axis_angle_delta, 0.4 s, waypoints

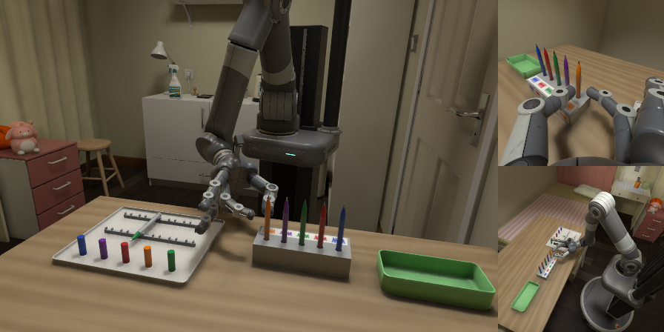R 554 159 98, 60 75 -26, 78 -63 -1, 19, tips 0 -22 175, 30 115 165, 0 20 178, -30 119 162. Camera 1128 423 406, -85 -42 -32, -45 89 2

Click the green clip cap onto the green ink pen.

position: 4.0 -3.6 1.0; rotation: 0.13 0.45 -0.88 14.5; gripper: 1.9; thumb: 0.0 -0.1 0.0; index: 0.0 0.9 -0.8; middle: 0.0 0.0 0.0; ring: 0.0 0.3 -0.3
